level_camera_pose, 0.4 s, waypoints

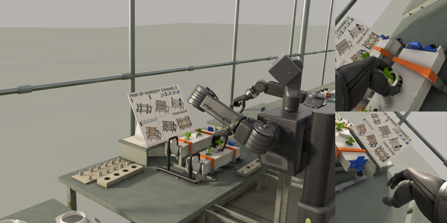R 414 489 2002, -13 99 5, -92 -14 37, 27, tips 12 19 104, 20 59 106, 6 60 106, -8 34 56, -18 33 50. L 282 617 1734, -11 99 3, 47 8 -88, 33, tips 13 -17 105, 18 -63 106, 4 -61 105, -10 -56 102, -23 -58 92. Base. Camera 1545, 0 24 97, 100 -2 0
R603622750487599505408486537027t500500500i500500500m500500500r500500500l500500500 L571654684489599503547508412033t500500500i500500500m500500500r500500500l500500500 B500500500

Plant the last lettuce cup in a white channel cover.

R603622750487599505408486537028m500499500r500500499 L571654684489599504546508412058t500515499i500489499m500488500r500483500l500483500
